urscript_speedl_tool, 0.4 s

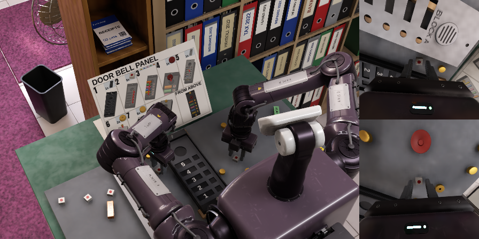R 201 1398 1006, 0 100 0, 88 0 -48, 33. L -72 1398 954, 0 100 0, -74 0 68, 33. Base. Camera 1441, 0 77 64, 100 0 0

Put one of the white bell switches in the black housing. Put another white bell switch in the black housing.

speedl(in_tool([0.000, -0.001, 0.020, 0.00, 0.00, 0.00]), a=5) # right
rq_move(250) # right
speedl(in_tool([0.000, -0.001, 0.019, 0.00, 0.00, 0.00]), a=5) # left
rq_move(255) # left
set_base([0.000, 0.000, 0.000])
